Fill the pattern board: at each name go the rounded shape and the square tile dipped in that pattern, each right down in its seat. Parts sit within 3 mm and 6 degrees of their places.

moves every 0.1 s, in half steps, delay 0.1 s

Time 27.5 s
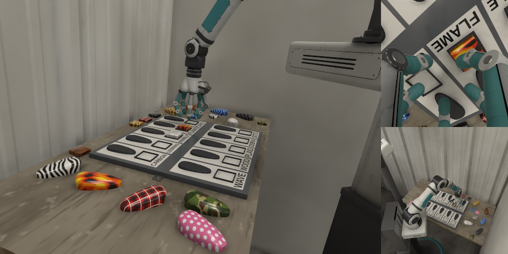C517 R508563504500600500407500537060t500462647i536488647m522531647r477531647l464488646e560423461

R563496612500506500500
R566498614501506498500
R566498614501506498500
R563498614502506501500
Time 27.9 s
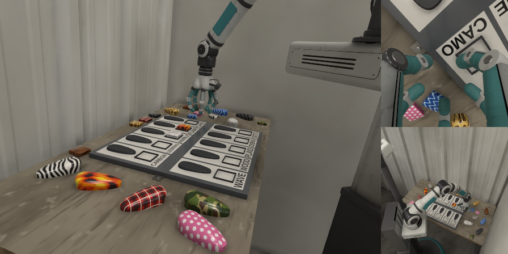C517 R522563529500600499409500541060t500462647i536488647m522531647r477531647l464488646e569429473

R559506607502506501500
R555516594501506498500
R544528575
R533536555502502501500
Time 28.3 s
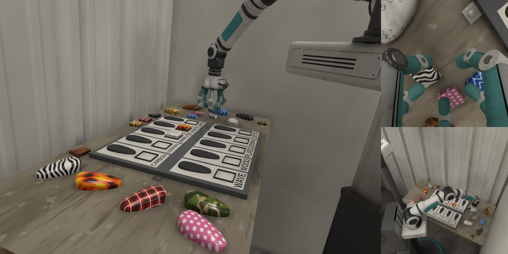C517 R532566548500600499410501544060t500462647i536488647m522531647r477531647l464488646e574437481

R521540533502502501500
R513538516
R505530503
R503520499
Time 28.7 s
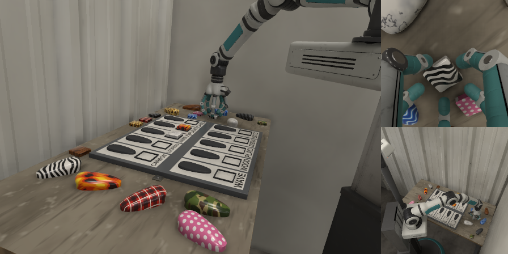C517 R536575555500600499411500545060t500462647i536488647m522531647r477531647l464488646e577448486

R501508498
hold
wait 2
Rt500504500i496501500m498497500r502497500l503501500
Rt500507500i493502500m496494500r504494500l506502500
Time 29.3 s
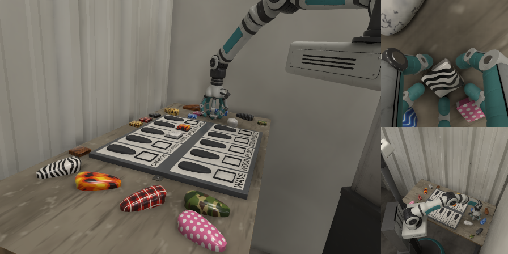C517 R536577555500600500411500545060t500462647i536488647m522531647r477531647l464488646e577450486

Rt500510500i490503500m494491500r506492500l509503500
Rt500505500i495502500m497495500r503496500l509503500
Rt500501500i495502500m497495500l504502500
Rt500503499i498501499m498497499r502497499l501501500
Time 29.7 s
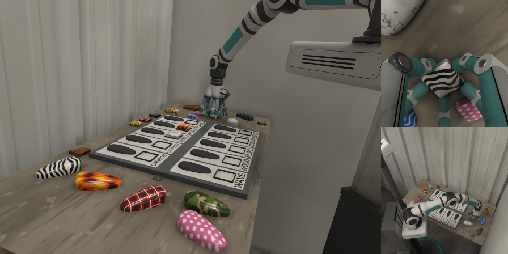C517 R536576555500600500411500545047t500468647i529490647m518525647r481526647l471490647e577450486

Rt500506498i493502497m495493497r505494497l504502498
Rm496494497
R503492499l505501498
R504480498i495502498r502495498l505501498
R505464489
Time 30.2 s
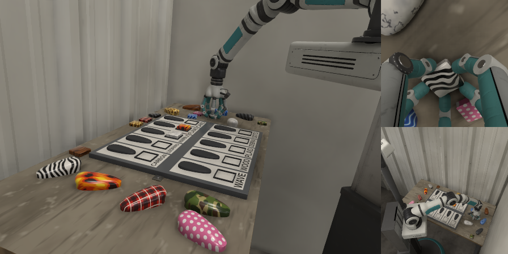C517 R536576555500600500411500545045t500469647i528491647m517525647r483525646l471491647e577449486

R507452476
R511452455500498500500
R515464431
R521480408500496500500
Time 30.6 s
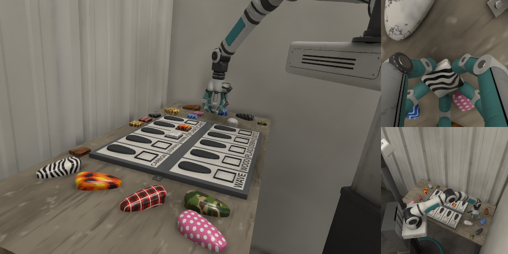C517 R537568550500600500411500545045t500469647i528491647m517525647r483525646l471490647e577438483

R527490388500496500500
R528496375500494500500
R530498369498494499500
R531498367498496499500i495501498m498494498r501495499
